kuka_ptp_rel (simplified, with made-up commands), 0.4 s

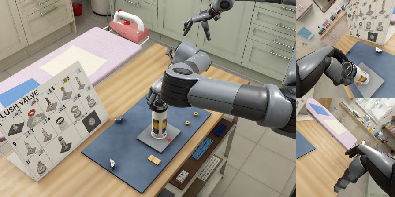R joints 13 90 -17 96 -98 49 -167, 557 -405 1093, 0 0 -100, 100 0 0, 96, tips 17 -13 122, 29 106 123, 6 107 125, -18 107 121. L joints 91 39 -96 110 73 -100 155, 530 64 1062, 0 0 -100, -42 -91 0, 55, tips 16 -10 124, 27 -82 125, 6 -83 125, -13 -40 67. Torso joints 786. Base. Camera 143 916 1940, 34 -65 -68, -89 -45 0

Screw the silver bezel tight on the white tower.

R: PTP_REL {A1 0.38, A2 -0.33, A3 -0.22, A4 -0.24, A5 -0.19, A6 0.23, A7 -0.09}
L: PTP_REL {A1 1.59, A2 11.46, A3 -7.77, A4 12.19, A5 -20.50, A6 19.45, A7 -27.01}
L: GRIP(37.7)
L: SET_thumb({thumb_x -0.6, thumb_y -8.3, thumb_z -0.4})
L: SET_index({index_x 0.5, index_y 6.0, index_z -0.9})
L: SET_middle({middle_x 0.0, middle_y 5.3, middle_z -1.4})
L: SET_ring({ring_x 0.0, ring_y 0.2, ring_z -4.5})
